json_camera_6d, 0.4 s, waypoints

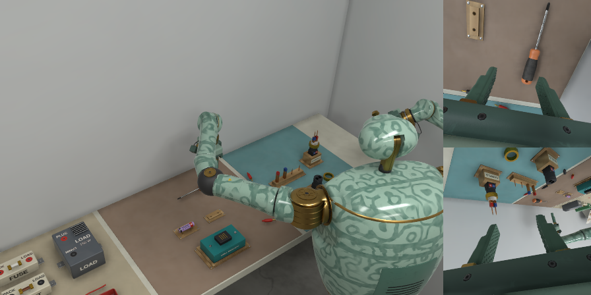R 610 -63 1932, -83 39 40, -10 61 -79, 58. L -47 74 1897, -2 79 61, -57 -51 64, 62. Base. Camera 1373, 2 -79 -61
{"right": {"position": [0.610, -0.063, 1.932], "rotation": [0.552, 0.692, 0.465, -0.097, 0.607, -0.789], "gripper": 0.058}, "left": {"position": [-0.047, 0.074, 1.897], "rotation": [-0.824, 0.334, -0.457, -0.566, -0.515, 0.644], "gripper": 0.062}, "base": [0.000, 0.000, 0.000]}

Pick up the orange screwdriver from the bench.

{"right": {"position": [0.610, -0.062, 1.933], "rotation": [0.551, 0.692, 0.466, -0.096, 0.607, -0.789], "gripper": 0.058}, "left": {"position": [-0.049, 0.120, 1.931], "rotation": [-0.824, 0.335, -0.457, -0.566, -0.513, 0.645], "gripper": 0.062}, "base": [0.000, 0.000, 0.000]}
